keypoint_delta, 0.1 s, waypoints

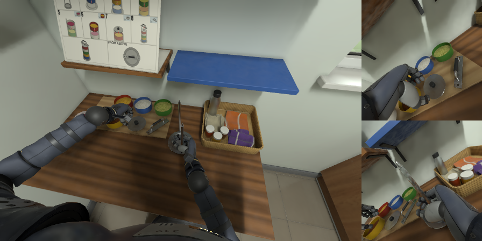R -25 572 332, -74 34 57, 61 0 79, 5, tips 15 37 125, 23 57 125, 7 57 126, -10 40 66, -21 39 60. L -269 569 453, 1 99 14, -14 14 -98, 40, tips 15 -20 125, 21 -75 125, 4 -75 125, -13 -75 122, -28 -77 109. Base. Head 8 52. Camera 697, 0 79 62, 100 0 0

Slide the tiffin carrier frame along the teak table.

R485501487498502496503502504t500500500i500500500m500500500r500500501l500501498 L499501499502500505501501497t500500500i500500500m500500500r500500500l500500500 B500500500 E501500
